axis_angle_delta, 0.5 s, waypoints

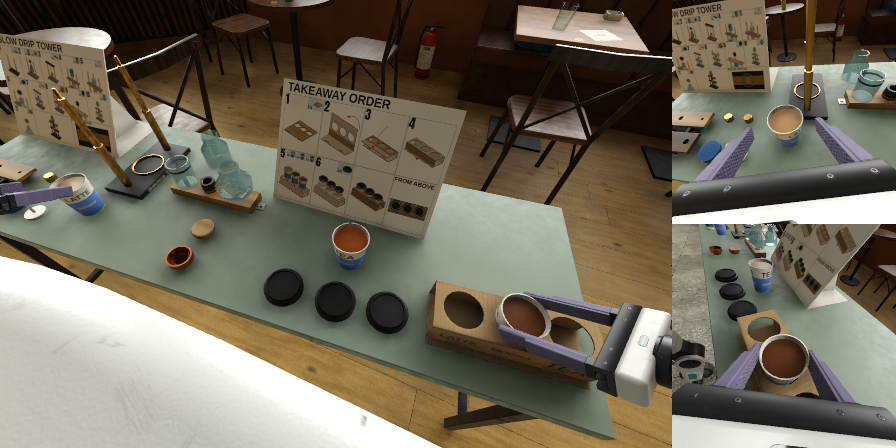R 434 -201 84, 32 71 -63, 91 -42 0, 81. L 301 823 124, 77 25 -58, 31 -95 0, 110. Base. Head 23 52. Camera 140 29 576, 57 24 -78, 39 -92 0

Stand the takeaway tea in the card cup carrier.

right position: -0.5 -1.0 1.2; rotation: -0.99 -0.03 0.11 0.1; gripper: 9.6
left position: 0.0 0.0 0.0
base: 0.0 0.0 0.0
head: -0.1 0.0
